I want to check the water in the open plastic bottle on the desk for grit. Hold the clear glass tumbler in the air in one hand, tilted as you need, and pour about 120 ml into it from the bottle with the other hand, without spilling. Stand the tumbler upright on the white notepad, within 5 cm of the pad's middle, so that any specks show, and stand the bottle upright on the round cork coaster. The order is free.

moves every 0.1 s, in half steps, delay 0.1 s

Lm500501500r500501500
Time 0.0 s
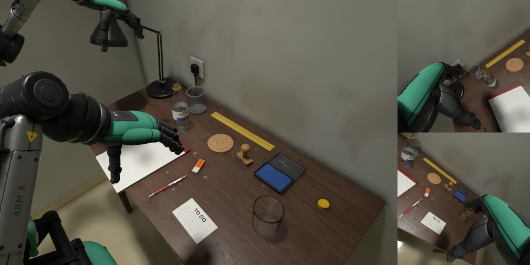C542 R470582327501600500576499566096t515488623i521606624m504606625r487607622l472604602e444581239 L442567427500600499425499434096t515512623i521394624m504394625r487393622l472396602e352561429

R507502500503500502500 L503504502500498497500t500496501i500505501m500505500r500505500l500503502
R519504504508500506500 L510512510499496492500
R537510507514502511500 L520524517498494486500m500504500r500504500l500503502
R553516509522502514500 L525534524496490479500t500495501i500502500m500501500l500502501
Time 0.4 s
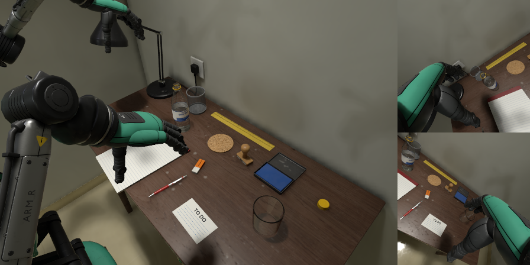C542 R473583327497600505576499565096t515488623i521606624m504606625r487607622l472604602e445583239 L444569428504600499426502433095t515508624i521399625m504398625r488398622l472398604e352562430

R564522511527504518500 L530540527495488474500t500499500i500501500m500501500r500501500
R570528507528506519500 L531544528493488470500
R572534504528506519500 L531546528491486468500i500499500
R570538503530508517500 L528546529488486469500
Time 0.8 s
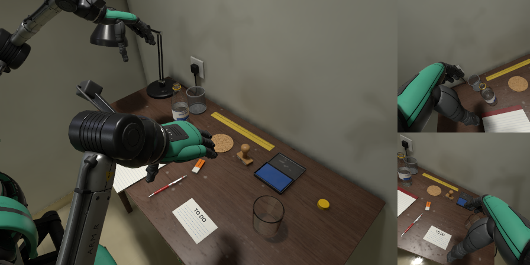C542 R486588330485596524578496563096t515488623i521606624m504606625r487607622l472604602e449593240 L451578434524597495434513426092t515507624i521400625m504399625r488399622l472400604e348570436

R570542500530510517500 L524548528488488469500e474538525
R570546497530512517500 L522550527488488469500
R568550493530512517500 L521552526486488469500
R566552489528514516500 L518554526484488471500
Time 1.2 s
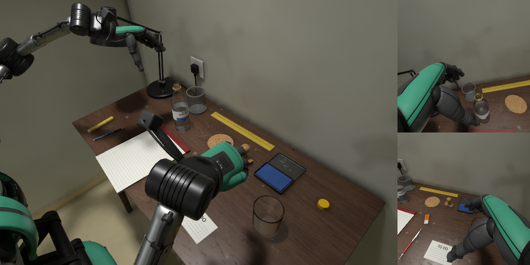C542 R501597330475585546583494556096t515488623i521606624m504606625r487607622l472604602e451608241 L458588440546588490445520419093t515507624i521399625m504399625r488399622l472400604e343578442

R564558488526516515500 L514558525484488471500
R561560485528516513500e486568512 L510560523484486471500
R559562481528518513500e482566511 L504566521483488472500
R556566479528518513500e480564513 L501570518482488474500
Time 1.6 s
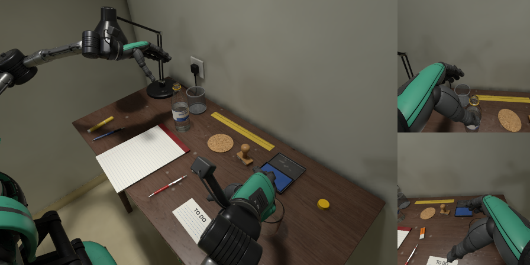C542 R515610328472570566589493545096t515488623i521606624m504606625r487607622l472604602e449624244 L462600445565575486458520411093t515507624i521399625m504399625r488399622l472400604e339589446

R551570478528520513500 L498576519481488476500
R550568477526522512500 L495578516481488476500e472550507
R546568475524522511500 L488584513481490478500e469550504
R543570472524522511500 L482588511480490480500e472554501
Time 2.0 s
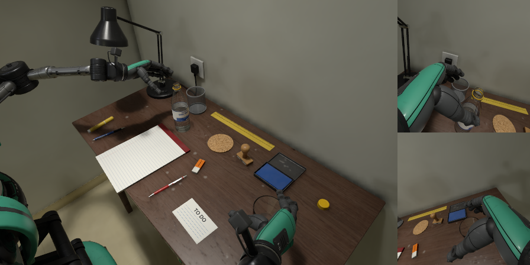C542 R527624323478552582595494530096t515488623i521606624m504606625r487607622l472604602e444638248 L461616449579559483469514406093t515507624i521399625m504399625r488399622l472400604e333600448

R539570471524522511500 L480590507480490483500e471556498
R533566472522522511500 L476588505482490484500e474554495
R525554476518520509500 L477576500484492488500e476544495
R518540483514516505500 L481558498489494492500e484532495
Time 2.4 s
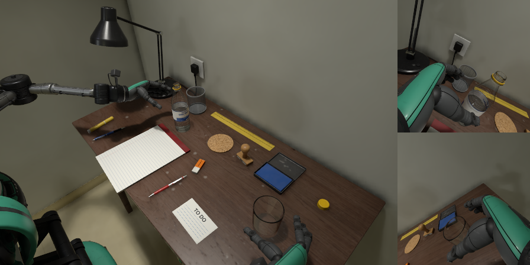C542 R535638318488535593599499513096t515488623i521606624m504606625r487607622l472604602e439648252 L457635450587547482477503403093t515507624i521399625m504399625r488399622l472400604e327612448

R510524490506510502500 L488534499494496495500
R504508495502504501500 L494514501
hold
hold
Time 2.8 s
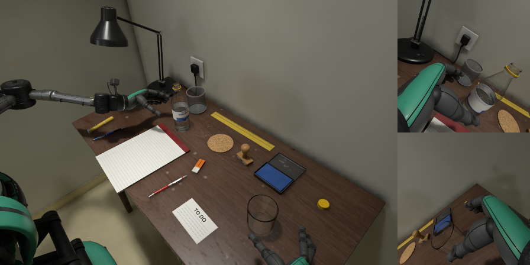C542 R537642316493531595600500507096t515488623i521606624m504606625r487607622l472604602e436652254 L455641450588543482480500402093t515507624i521399625m504399625r488399622l472400604e324617447

hold
hold
R491502506500492500500 L510502497
R482502511499484502500 L521506496
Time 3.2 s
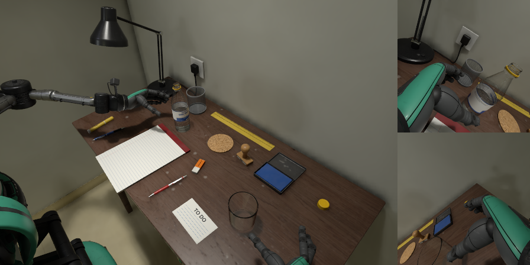C542 R537642316493531595600500508096t515488623i521606624m504606625r487607622l472604602e436652254 L455641450588543482480500402093t515507624i521399625m504399625r488399622l472400604e324616447

R474504515499478502500 L535514493
R466504522500472500500 L543518492
R463510537501476498500 L544516491
R463518553501484498500 L542510491
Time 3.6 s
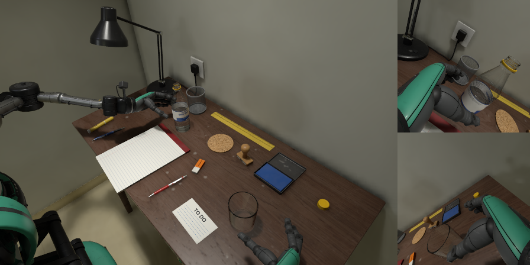C542 R530643320476531592597500525096t515488623i521606624m504606625r487607622l472604602e438651255 L463645448588543481479500402093t515507624i521399625m504399625r488399622l472400604e331619446

R468526566 L539508491
R473526570 L535508493e536502492
R479524562500498500500 L528506493e529500494
R484518545t500502501i500498501m500497500r500497500l500498501 L521504496t500496500i500503500m500503500r500503500l500499500e521502496
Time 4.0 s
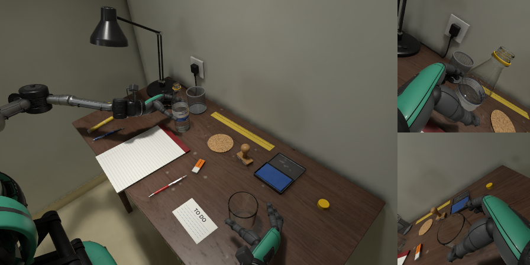C542 R524649334472531591595500530096t515488623i521606624m504606625r487607622l472604602e436655258 L471647447588543481479500402093t515507624i521399625m504399625r488399622l472400604e340621444

R490512530t500505501i500495501m500495500r500495500l500497502 L512504497t500494500i500509500m500508500r500508500l500503502e514502495
R492506517t500504501m500495500r500495500 L507500498t500494500i500510500m500511500r500510500l501507503
Rt500506501i500494501m500495500r500495500 L501498498t500494500i500505500m500505500r500505500l501509504
R499502502t500502500i500499500m500499500r500496500l500497502 Lt500497500i500499500m499500500r500504500l500503501
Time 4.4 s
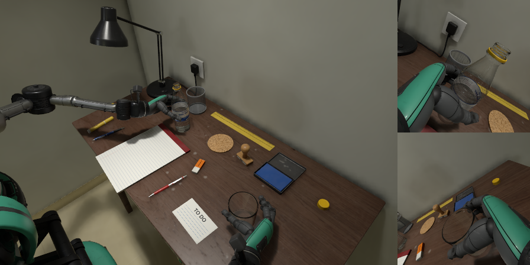C542 R522651340471531590595500531094t515492624i521601625m504602625r488602622l472602604e435657261 L474647446588543482480500402078t516501624i521409625m504408625r488407622l472404607e343621443

Rt500508502i500497501m500499501l500497502 Lt500492501i500503500m500501500l500503501
Rt500502500i500499500m500498500l500499501 Lt500497500i500502500l500501500
Rt500506501i500498500r500496500l501496502 Lt500494500
Rt500511501i500495501m500496500 Lt500501500m500502500l499497499
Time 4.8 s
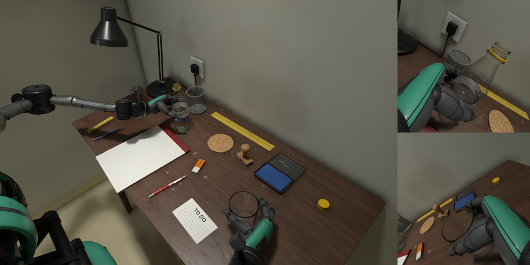C542 R522652340471531590595500531086t515497625i521598626m504599626r488598622l472599605e435657261 L474647446588543482480500402070t516495625i521410625m504409625r488410622l473411609e343621443

Rt500519501i500491501m500495500r500501500l500499500 Lm500501500l499497499
Rt500521500i500490501m500494500r500498500l500498501 Lt499496500i500505500m500505500r500505500l499503500
Rt501528498i499485501m500493500 Lt500496500m500505500l499504500
Rt501525498i499485501 Lt500497500m500505500r500505500l500503500
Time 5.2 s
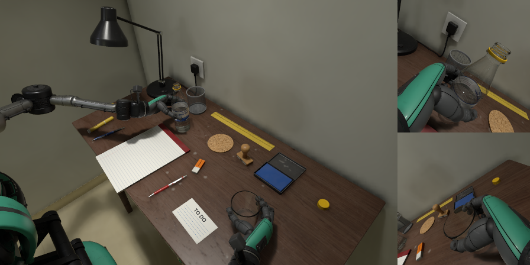C542 R522652340471531590595500531071t515508626i521594626m504594625r488596622l473594607e435657261 L474647446588543482480500402066t515493625i521413625m504412625r488412622l473413610e343621443

Rt501527496i500480500m500491500r500496500l500498501 Lt500497500i500505500m500505500r500505500l499499499
Rr500495500l500497501 Lt500497500i500505500m500505500r500505500l499497498
Rm500491499 Li500505500m500505500r500505500l499495498
Ri499483500r500495500 Lt500502500i500505500m500499500r500505500l499492498
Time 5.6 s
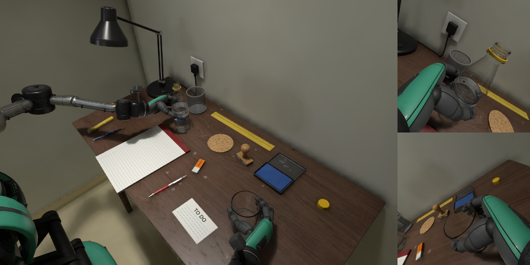C542 R522652340471531590595500531068t515508625i521591626m504592626r488593621l472592608e435657261 L474647446588543482480500402058t515491625i521419625m504417625r488418622l473418611e343621443

Li500505500m500499500r499500500
Li500505500r500499500
Lt501487499m500504499r500501500
Lt502473497i500510499m500508499r500503500
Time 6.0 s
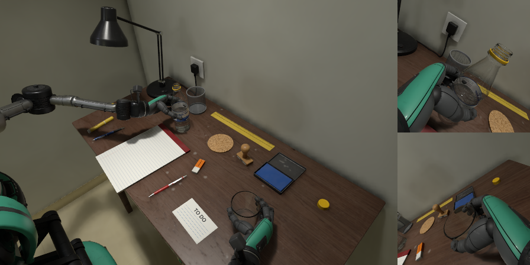C542 R522652340471531590595500531068t515508625i521591626m504592625r487592621l472591608e435657261 L474647446588543482480500402059t515493625i521422626m504417625r487419622l472410609e343621443

Lt502464493i500515497m500510498r500504499l500501500
R500492497 L500492500i499517496r500505499
R500480497 L500478500t502467493i499520496m500512498
R498462499 L500462500m500512498l500502501
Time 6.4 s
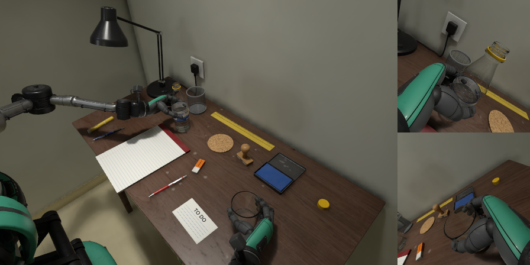C542 R522651340471531590595500531068t515508625i520591626m504592625r487592621l472591608e435657261 L474647446588543482480500402052t515487624i521422625m504419625r487419621l472411609e343621443

R497450500t503529496i500484500 L498450499r501505500
R498450499 L497448498t502467492
R501456498 L497456500r501505500l500499500e500476507
R501470498 L499472502
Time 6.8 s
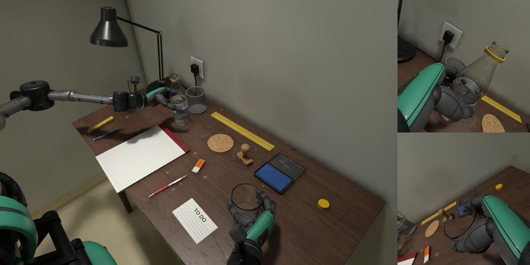C542 R522642340471531590595500531068t515508625i520591626m504592625r487592621l472591608e437654259 L474637446588543482480500402051t515488625i520423625m503420625r487420622l472413610e343618444

hold
L498494499
hold
hold
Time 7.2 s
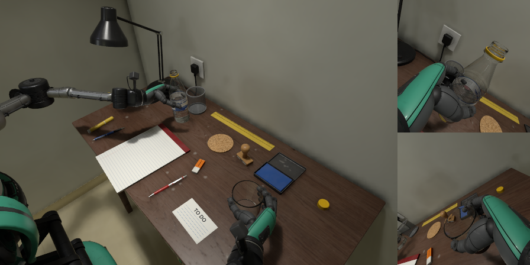C542 R522639340471531590595500531068t515508625i520591626m504592625r487592621l472591608e439653258 L474635446588543482480500402051t516488624i520423625m503420625r487420622l472412610e343615445

hold
hold
R496496499
hold
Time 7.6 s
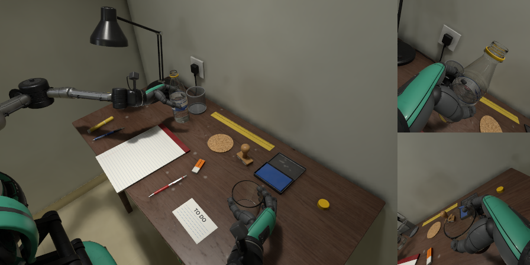C542 R522639340471531590595500531068t515508625i520591626m504592625r487592621l472591608e439654258 L474635446588543482480500402051t516488624i520423625m503420625r487420622l472412610e343615445

hold
Rt501528497 Lt500467492m501511498
hold
L500496497
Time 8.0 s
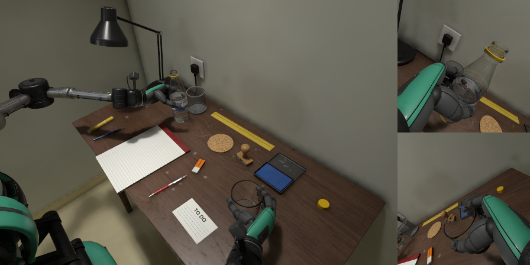C542 R522639340471531590595500531068t515508625i520591626m504592625r487592621l472591608e438654258 L474635446588543482480500402051t515488624i520423625m504420625r487420622l472412610e343615445

R490494510 L503494492500504500500
R479490522 L510492487501506498500
R468486533 L514488481506510499500
R460484540500498500500 L518486473510512500500
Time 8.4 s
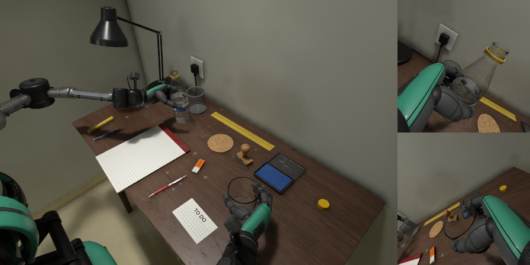C542 R519638344471531591595500530068t515508625i520591626m504592625r487592621l472591608e438654258 L476634444588543479476501403051t514488624i520423625m504420625r487420622l472412610e344615445

R454484545 L521486468517514500500
R453486547498498499500 L522488467524514501500e521488496
R455486547498498499500 L521486468530512500500
R458488543498498499500e500496497 L518488469533512499500
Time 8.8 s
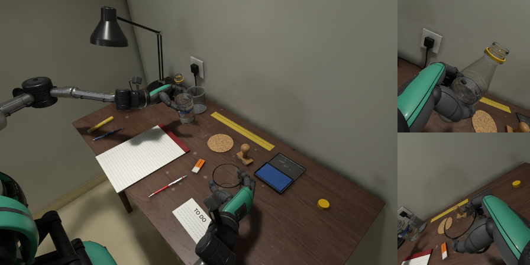C542 R509635354470532590595500532068t515508625i520591626m504592625r487592621l472591608e436655258 L481632438585547477467515407051t514488624i520423625m504420625r487420622l472412610e348614444

R457490541e501496498 L519492472533512499500t503467493
R460490537500498500500 L519492472533510499500
R464492535500498500500 L516494472533508499500
R467492535 L515492474533508499500
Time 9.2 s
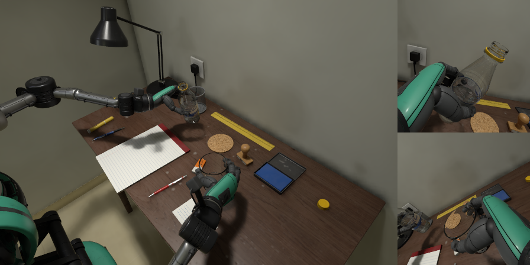C542 R501634363469533589594500533068t515508625i520591626m504592625r487592621l472591608e436655258 L485631431584552482459537416051t515488624i520423625m504420625r487421622l472412610e352613442

R467494535500498500500 L515496476534506498500
R468494533 L514496475534506498500
R467496531 L514498475536506499500e519494492
R468496529501498498500 L512496477536506499500t500466492i500518496r500505499
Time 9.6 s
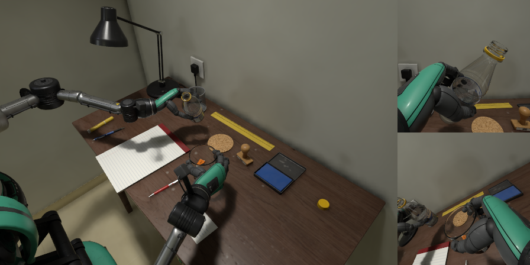C542 R494633370468533589594500534068t514508625i520591626m504592625r487592621l472591608e437655260 L488631427583554492456557431051t516488624i520424625m504420625r487421622l472412610e356614440

R471496528 L511496478533504499500
R471496528 L510496477533504499500
R472498527 L508494479534504498500
R475498524 L506494479532502497500
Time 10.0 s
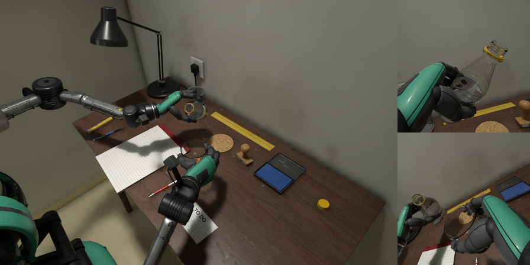C542 R488633377467532589594499535068t515508625i520591626m504592625r487592621l472591608e437657263 L491630422584555503454573449051t516488624i521424625m504420625r487421622l472412610e360613438

R480498517t503529497 L504492478531500496500e515492494
R488498509 L504488478531500496500
R496498502 L501486476530500497500
L499486474528500496500
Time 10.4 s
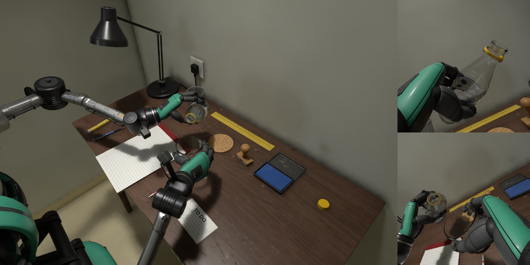C542 R485633380467533589594499535068t515508625i520591626m504592625r487592621l472591608e437659265 L492629418585550515456584468051t516488624i521424625m504420625r487421622l472412610e363612437

L498486476525500496500
L497486478522500497500t499466492r501505499
L496488482520502497500
L495492486517500498500
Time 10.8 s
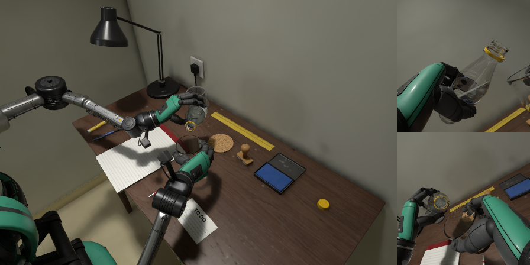C542 R485633380467532589594499535068t515508625i520591626m504592625r487592621l472591608e437659265 L492626413586545523458589483051t516488624i521424625m504421625r487421622l472412610e365611436

L497494490511500498500
L499496492508500499500t502463491i500520496m500512498
L498496496
hold
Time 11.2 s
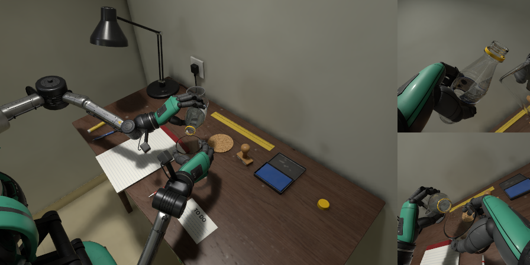C542 R485633380467532589594500535068t515508625i520591626m504592625r487592621l472591608e437659265 L492625412587541527459591491051t517489624i521424625m504421625r488422622l472412610e365610435

hold
hold
hold
hold
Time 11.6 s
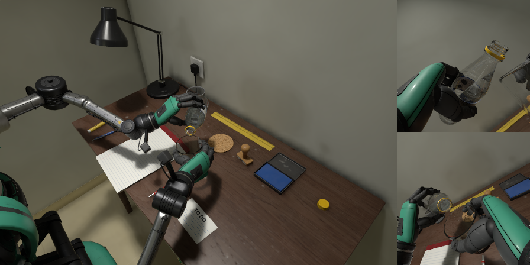C542 R485633380467532589594500535068t515508625i520591626m504592625r487592621l472591608e437659265 L492625412587541527459591491051t518489625i521424625m504421625r488422621l472412610e365610435

L498496499
hold
L497496498
hold
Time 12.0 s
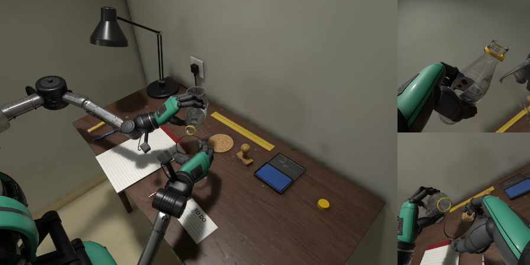C542 R485633380467532589594500535068t515508625i520591626m504592625r487592621l472591608e437659265 L492625412587542527459591491051t518489625i521424625m504421625r488422621l472412610e365610435

hold
hold
hold
hold
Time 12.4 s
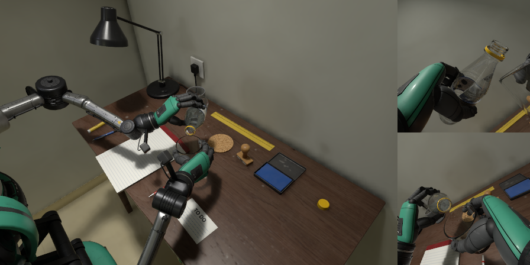C542 R485633380467532589594500535068t515508625i520591626m504592625r487592621l472591608e437659265 L492625412587542527459591491051t518489625i521424625m504421625r488422621l472412610e365610435

hold
hold
hold
L499494502506502499500
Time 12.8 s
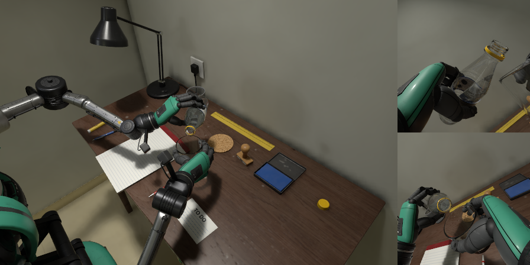C542 R485633380467532589594500535068t515508625i520591626m504592625r487592621l472591608e437659265 L492625412587542527459591491051t518489625i521424625m504421625r488422621l472412610e365610435

L499494502511504498500e498490503
L499492502512504497500
L497490500512502497500
L498488499511500498500
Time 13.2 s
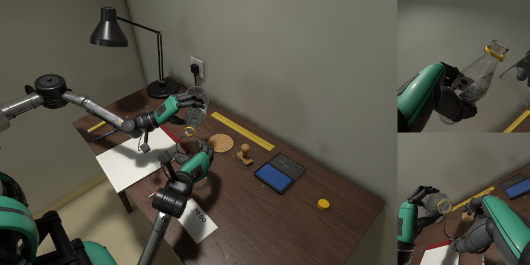C542 R485633380467532589594500535068t515508625i520591626m504592625r487592621l472591608e437659265 L492624412588538528461592498051t518489625i521424625m504421625r488422621l472412610e365609436

L498486499513500500500
L498484499514500498500
L498486499512500497500
L498488499508500499500
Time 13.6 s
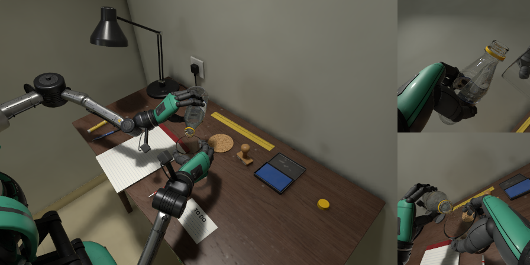C542 R485633380467532589594499535068t515508625i520591626m504592625r487592621l472591608e437659265 L492621412589534531462592507051t518489625i521424625m504421625r488422621l472412610e365608436

L498490499506500499500
L498492499
L498496499503500500500
L498496499
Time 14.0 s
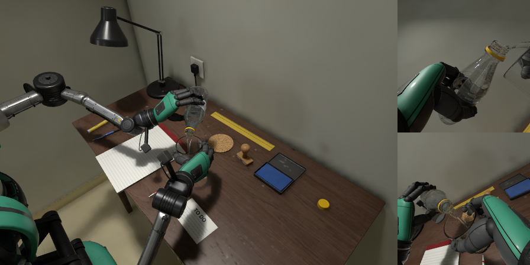C542 R485633380467532589594500535068t515508625i520591626m504592625r487592621l472591608e437659265 L492620412589533532463592510051t518489625i521424625m504421625r488422621l472412610e365607436

L498496499503500500500
Rt502529496i501483500 L498494499
hold
L498494499503500500500
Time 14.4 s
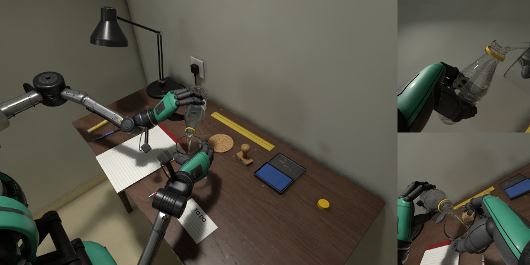C542 R485633380467532589594500535068t515508625i521591626m504592625r487592621l472591608e437659265 L492620412589532533463592512051t518489625i521424625m504421625r488422621l472412610e365607436

hold
L498496499
hold
L497496498503500500500
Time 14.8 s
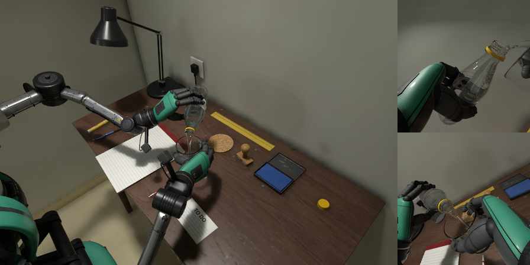C542 R485633380467532589594500535068t515508625i521591626m504592625r487592621l472591608e437659265 L492619412589531533463592513051t518489625i521424625m504421625r488422621l472412610e365607436

hold
L498498499500500500500
hold
hold
